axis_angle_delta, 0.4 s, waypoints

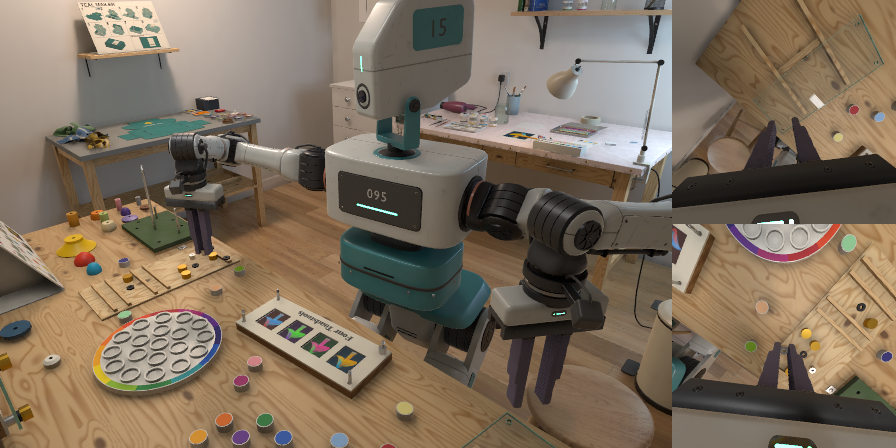R 307 -402 81, 0 0 -100, 39 -92 0, 14. L 377 394 127, 0 0 -100, 70 -72 0, 30. Base. Camera 907 479 617, -71 -55 -43, -60 80 -3

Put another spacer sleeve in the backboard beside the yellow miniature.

right position: 6.2 12.8 1.0; rotation: 0.02 0.02 -1.00 11.0; gripper: 0.8
left position: 0.0 0.0 0.0
base: 0.0 0.0 0.0
